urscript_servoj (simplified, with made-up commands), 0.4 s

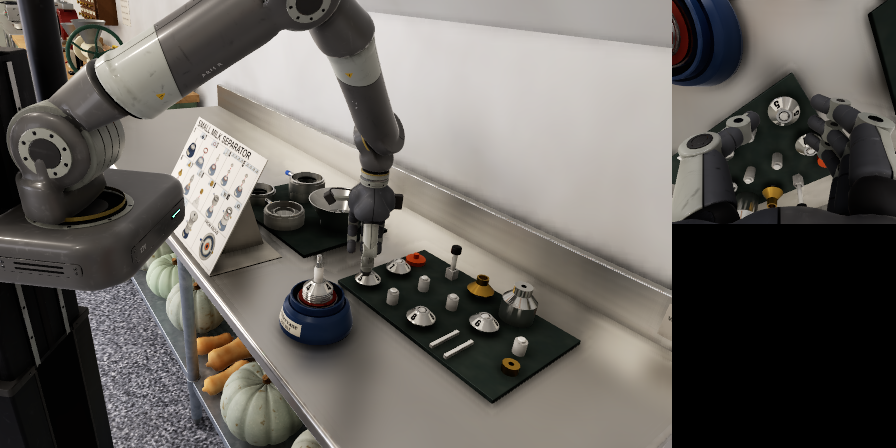R joints -4 50 40 104 -57 50 -40, 500 317 88, -1 2 -100, -9 100 2, 66, tips 0 -45 176, 30 43 178, 0 44 178, -30 44 178. Torso joints 915. Base. Camera 489 -637 620, -6 90 -44, 99 9 6
servoj([-0.0728, 0.8661, 0.7028, 1.8164, -0.9989, 0.8750, -0.6997])
rq_move(144)
set_thumb([0.000, -0.045, 0.176])
set_index([0.030, 0.043, 0.178])
set_middle([0.000, 0.044, 0.178])
set_ring([-0.030, 0.044, 0.178])
set_torso([0.915])
set_base([0.000, 0.000, 0.0000])

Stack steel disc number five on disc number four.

servoj([-0.0872, 0.9048, 0.6841, 1.7799, -1.0195, 0.8652, -0.7305])
set_thumb([0.000, -0.046, 0.176])
set_middle([0.000, 0.043, 0.178])
set_base([0.000, 0.000, -0.0005])
